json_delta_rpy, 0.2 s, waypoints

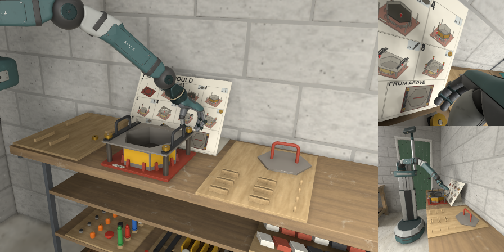R 491 611 116, -9 8 -99, 72 70 0, 37, tips 3 16 124, 21 68 125, 4 68 125. Base. Camera 987 -430 553, -41 84 -35, 89 45 3

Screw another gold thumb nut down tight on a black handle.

{"arm": {"position": {"x": -17.5, "y": -3.5, "z": 0.6}, "rotation": {"roll": 0.3, "pitch": -0.1, "yaw": 0.7}, "grip": 0.06, "thumb": {"thumb_x": 12.2, "thumb_y": 31.2, "thumb_z": -6.5}, "index": {"index_x": 0.0, "index_y": -0.1, "index_z": 0.0}, "middle": {"middle_x": 0.1, "middle_y": -0.3, "middle_z": -0.5}}}
